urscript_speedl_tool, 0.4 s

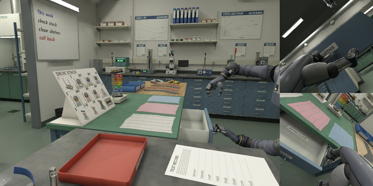R 538 248 1348, 1 100 0, -96 1 28, 50, tips 15 14 124, 23 79 126, 6 79 126, -10 40 66, -21 39 59. L 485 493 1175, -89 39 24, 38 92 -10, 41, tips 109 -33 67, 24 -90 111, 5 -87 112, -13 -87 112, -32 -101 104. Base. Camera 1150, 0 18 98, 100 -1 0

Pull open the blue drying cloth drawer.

speedl(in_tool([0.000, 0.000, 0.000, 0.00, 0.00, 0.00]), a=5) # right
rq_move(121) # right
set_thumb([0.000, 0.000, 0.000]) # right
set_index([0.000, 0.000, 0.000]) # right
set_middle([0.000, 0.000, 0.000]) # right
set_ring([0.000, 0.000, 0.000]) # right
set_little([0.000, 0.000, 0.000]) # right
speedl(in_tool([0.002, 0.011, -0.021, 0.00, 0.00, 0.00]), a=5) # left
rq_move(150) # left
set_thumb([0.000, 0.000, 0.000]) # left
set_index([0.000, 0.000, 0.000]) # left
set_middle([0.000, -0.003, 0.001]) # left
set_ring([0.000, 0.000, 0.000]) # left
set_little([0.002, 0.001, 0.000]) # left
set_base([0.000, 0.000, 0.000])
